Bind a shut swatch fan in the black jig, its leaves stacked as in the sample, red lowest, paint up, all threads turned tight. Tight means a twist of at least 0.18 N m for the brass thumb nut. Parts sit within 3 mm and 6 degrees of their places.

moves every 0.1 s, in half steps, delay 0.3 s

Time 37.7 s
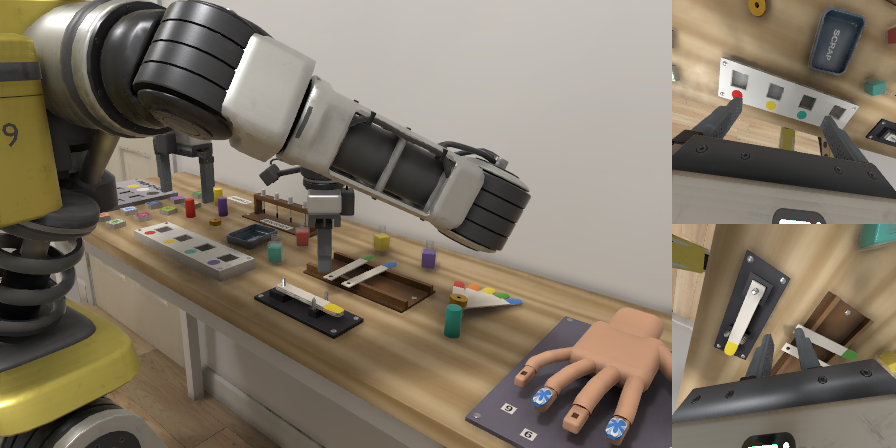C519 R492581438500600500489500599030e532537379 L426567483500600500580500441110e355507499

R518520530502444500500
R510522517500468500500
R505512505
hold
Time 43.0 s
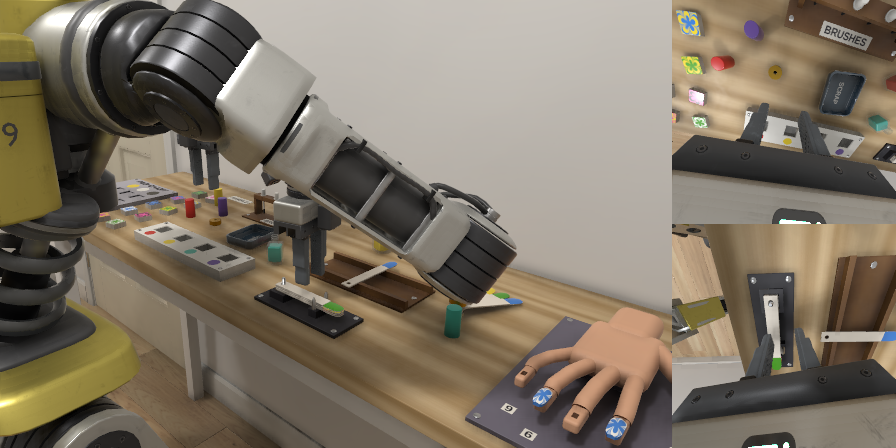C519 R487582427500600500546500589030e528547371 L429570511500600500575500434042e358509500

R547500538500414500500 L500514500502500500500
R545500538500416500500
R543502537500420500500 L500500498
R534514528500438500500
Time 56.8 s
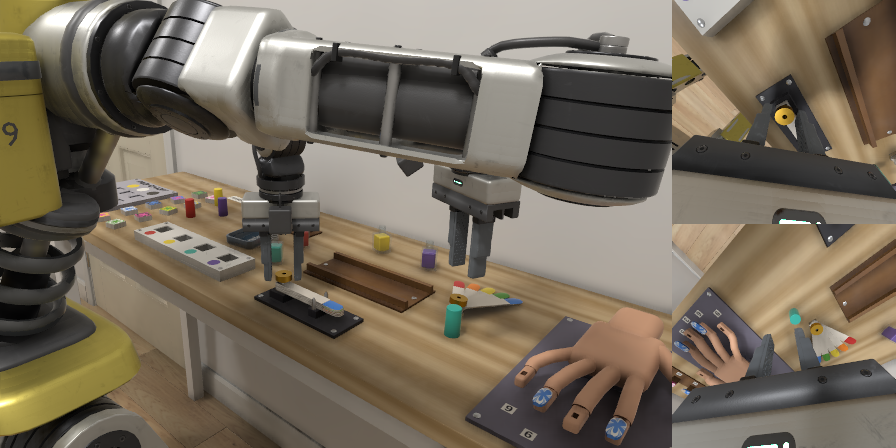C519 R537566401500600500461500592030e534510329 L475584431500600500599500516034e428514483

L500500500502384500500
L498500500500384500500
L500500500500382500500
L500500500500382500500
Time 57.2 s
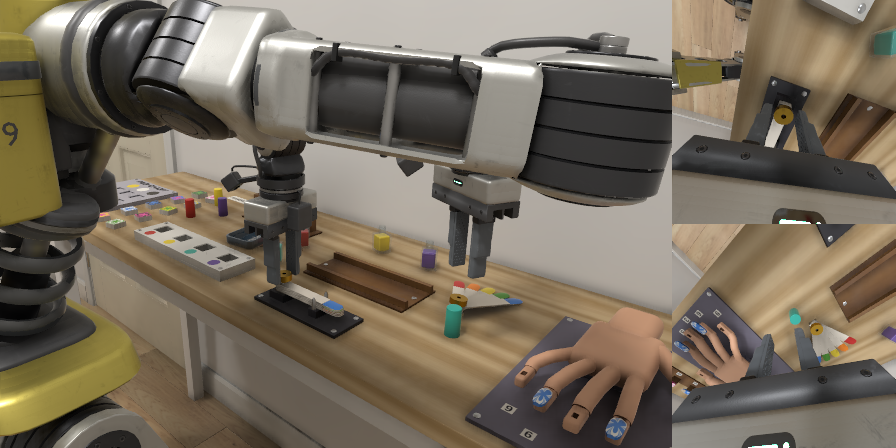C519 R537566401500600500461500592030e534510329 L475584431500600500549500587034e427517483

L502500500500382500500
L500500500500382500500
L500500500500384500500
L500500500500384500500
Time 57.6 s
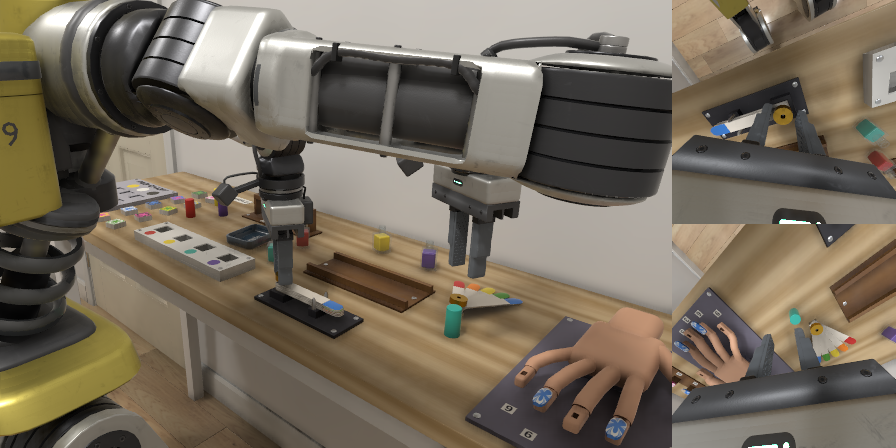C519 R537566401500600500461500592030e534510329 L475584431500600500475500597034e426521483

L500500500500382500500
L500502500500382500500
L500502500500392500500
L500500500500432500500
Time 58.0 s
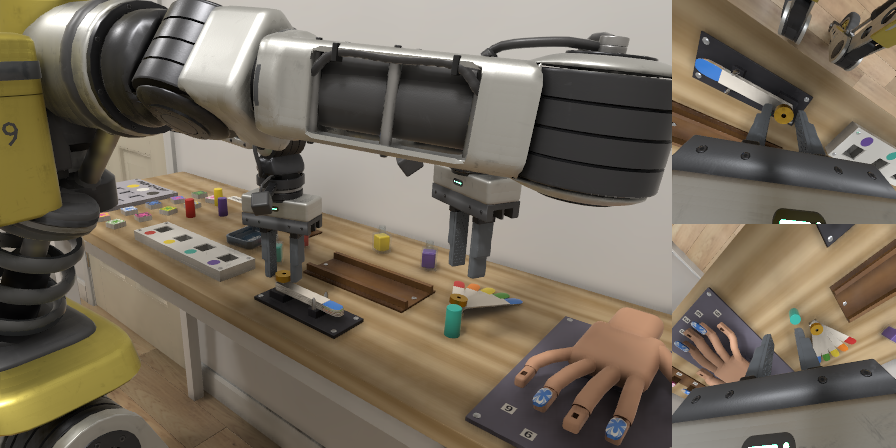C519 R537566401500600500461500592030e534510329 L475584431500600500405500532034e425526482

L500500500500484500466
L500500500500546500500
L500500500500594500500
L500500500500616500500
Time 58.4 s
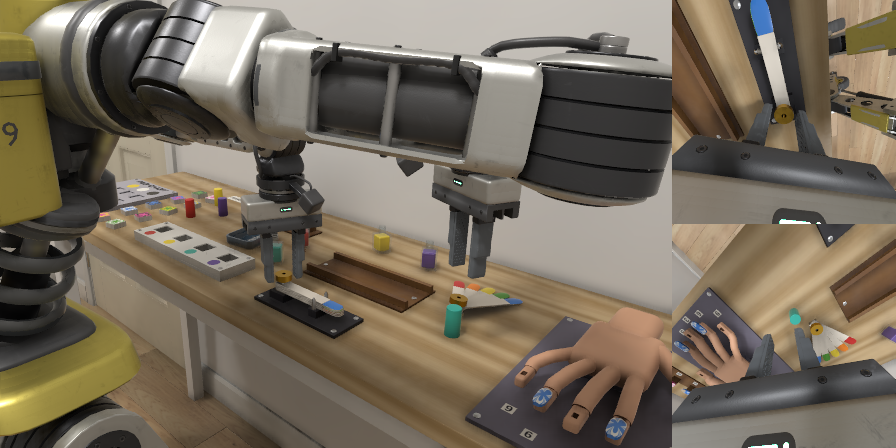C519 R537566401500600500461500592030e534510329 L475584431500600500408500461034e423530481

L500500500500620500500
L500500500502620500500
L498500500502618500500
L498500500500618500500
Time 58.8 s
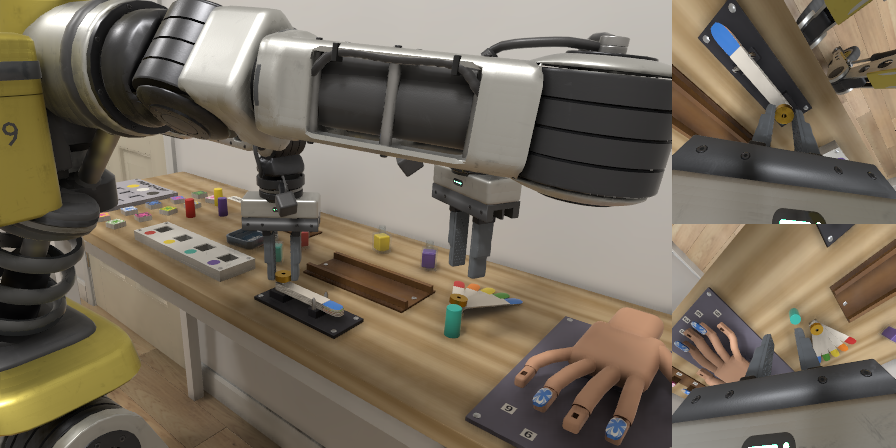C519 R537567401500600500461500592030e534510329 L475584431500600500401500516025e424527482

L498500500500620502500
L498500500500620502500
L498500500500618500500
L498500500500618500500
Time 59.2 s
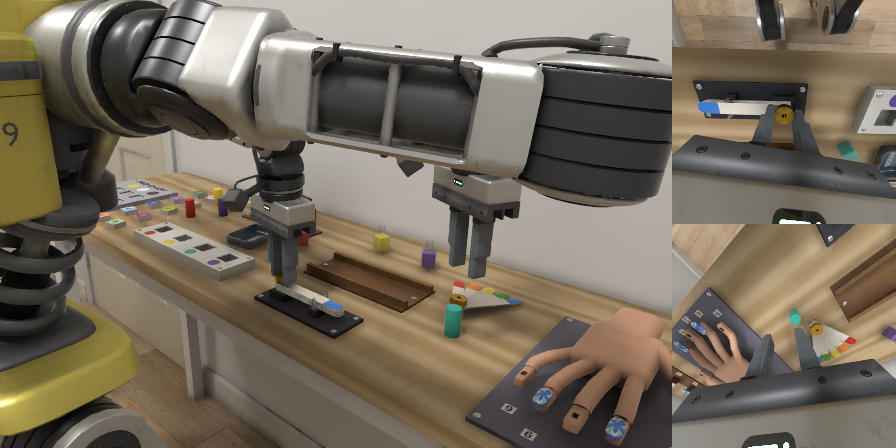C519 R537567401500600500461500592030e534510329 L476584431501600500451500587025e425522483

L498500500502620500500
L498502500502620502500
L498502502500620502500
L498502502500620502500
